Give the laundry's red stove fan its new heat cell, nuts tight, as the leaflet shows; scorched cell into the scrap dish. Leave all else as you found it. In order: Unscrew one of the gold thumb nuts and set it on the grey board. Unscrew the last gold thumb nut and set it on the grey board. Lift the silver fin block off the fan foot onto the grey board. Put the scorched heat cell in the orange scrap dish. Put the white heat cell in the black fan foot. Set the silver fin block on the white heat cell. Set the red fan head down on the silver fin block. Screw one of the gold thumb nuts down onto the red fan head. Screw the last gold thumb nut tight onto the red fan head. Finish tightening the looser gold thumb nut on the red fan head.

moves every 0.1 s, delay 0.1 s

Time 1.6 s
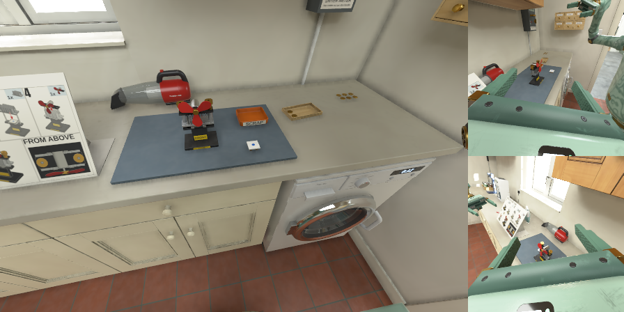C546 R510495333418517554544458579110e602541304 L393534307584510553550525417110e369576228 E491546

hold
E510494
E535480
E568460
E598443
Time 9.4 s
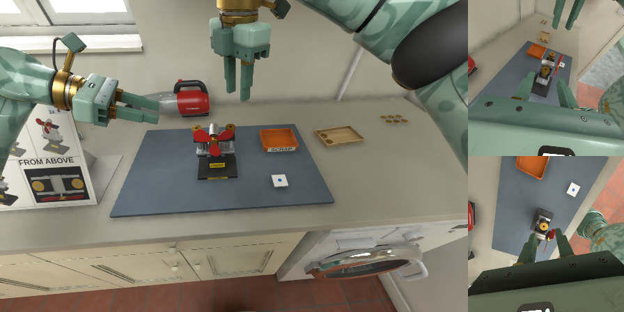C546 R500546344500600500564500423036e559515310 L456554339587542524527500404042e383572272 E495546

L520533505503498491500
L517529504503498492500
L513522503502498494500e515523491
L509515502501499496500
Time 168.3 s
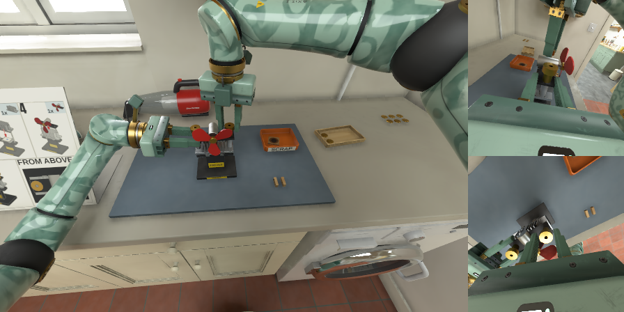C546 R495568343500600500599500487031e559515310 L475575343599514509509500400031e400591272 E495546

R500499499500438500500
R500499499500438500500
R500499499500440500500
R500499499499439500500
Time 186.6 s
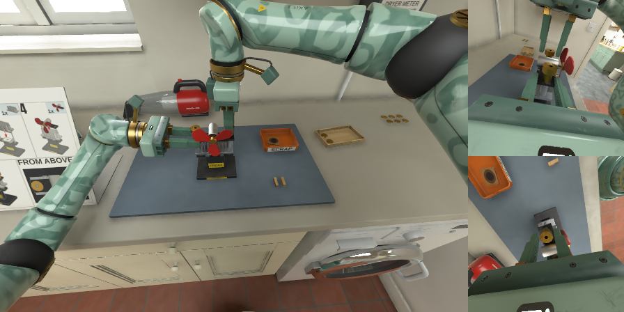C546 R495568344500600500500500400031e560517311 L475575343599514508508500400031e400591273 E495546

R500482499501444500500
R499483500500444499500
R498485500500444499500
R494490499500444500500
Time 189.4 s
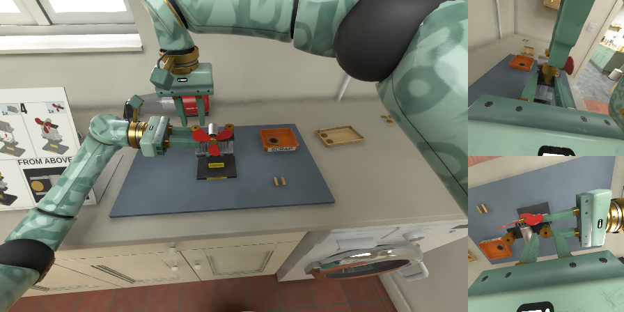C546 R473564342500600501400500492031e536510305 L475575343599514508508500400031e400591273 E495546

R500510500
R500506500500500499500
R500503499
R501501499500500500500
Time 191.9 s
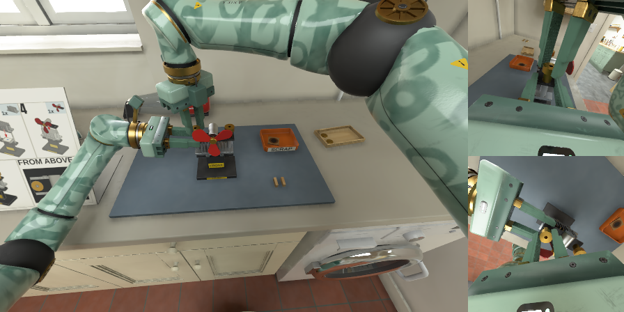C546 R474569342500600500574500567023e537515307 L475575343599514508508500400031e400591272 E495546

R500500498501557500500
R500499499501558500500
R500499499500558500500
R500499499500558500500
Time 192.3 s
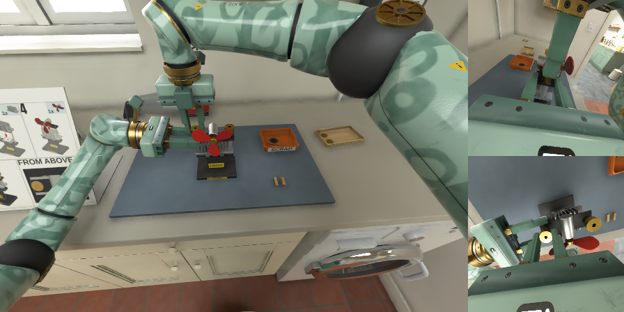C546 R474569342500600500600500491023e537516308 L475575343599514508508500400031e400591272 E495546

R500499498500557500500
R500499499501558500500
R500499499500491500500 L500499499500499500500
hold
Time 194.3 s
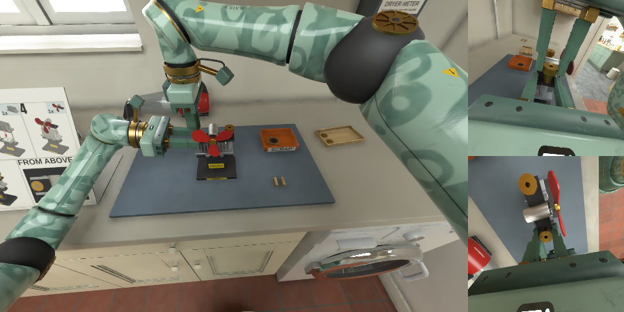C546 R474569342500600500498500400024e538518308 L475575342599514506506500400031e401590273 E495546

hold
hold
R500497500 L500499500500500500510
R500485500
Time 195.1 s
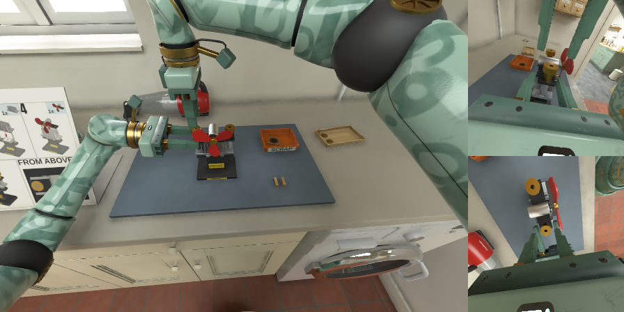C546 R475560341498600502508502400034e540513307 L474575342598514511511500401041e399591271 E495546

R528492490511455507504 L473492494499483502506
R528494489513453506500e556505502 L471486487496486508500
R528495488514454505504 L471480479493490515507
R528495489516455503500 L472475475491493520500
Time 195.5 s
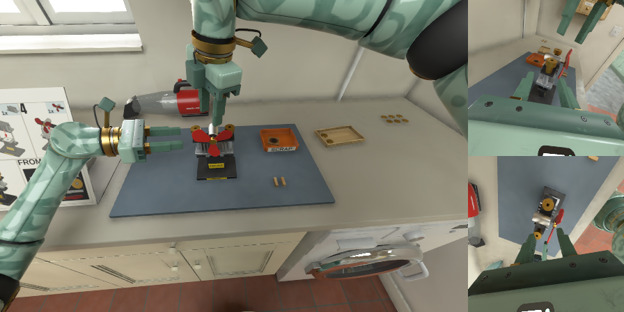C546 R486555337484598513565520426042e563511309 L462571339592521532533499406047e389591260 E495546

R528494490518456502504 L473474473490494521504
R528494490520456500500 L475475474491494521500
R528494489521457499504 L477478476492495519500
R529494489523458498500 L481482482493496515500
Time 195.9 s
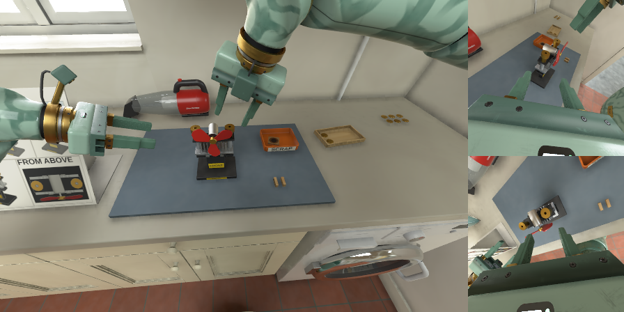C546 R498553333469592523593534488050e584514305 L451561329578550537544499410057e374573258 E495546

R528494489524459497504 L487488487495497510500
R528494490526460496500 L493493493
R527494490526462496500 L498497497499500502503
R523495491523469496500
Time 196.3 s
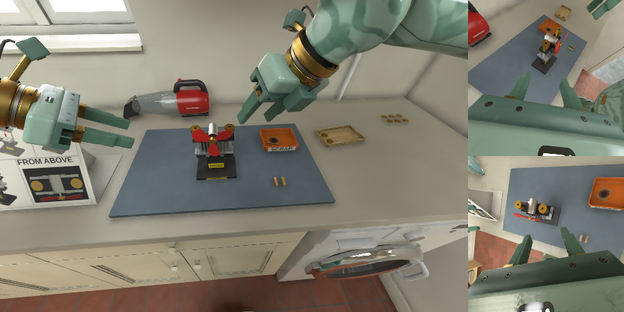C546 R510550328456584533581522554058e603518296 L445555323567564537549500413057e369562258 E495546

R517496493518477496500
R508497496510488498500
R502499499503496499500 L499500500
hold
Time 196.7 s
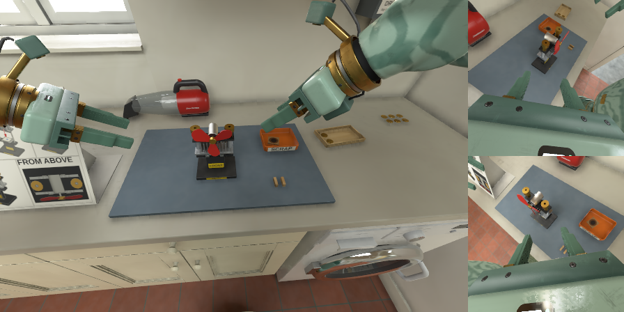C546 R517549325447576538558500581058e614522287 L445555323567564537548500412060e369562258 E495546

hold
hold
hold
hold
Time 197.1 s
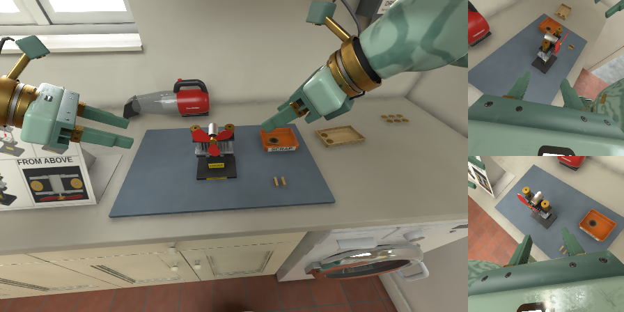C546 R517549325448577537558500582058e614522287 L445555323567564537548500412060e369562258 E495546

hold
hold
hold
hold
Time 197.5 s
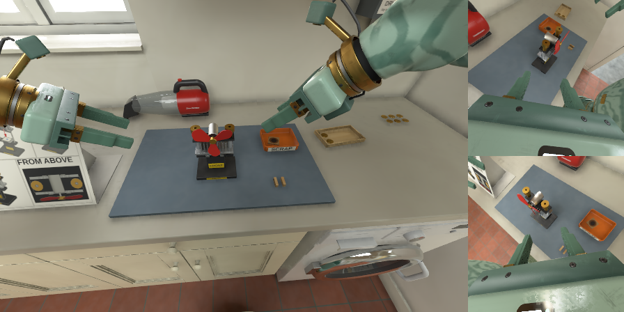C546 R517549325448577537558500582058e614522287 L445555323567564537548500412060e369562258 E495546

hold
hold
hold
hold
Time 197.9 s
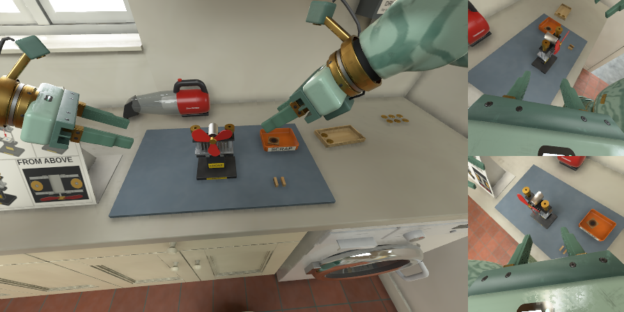C546 R517549325448577537558500582058e614522287 L445555323567564537548500412060e369562258 E495546

done
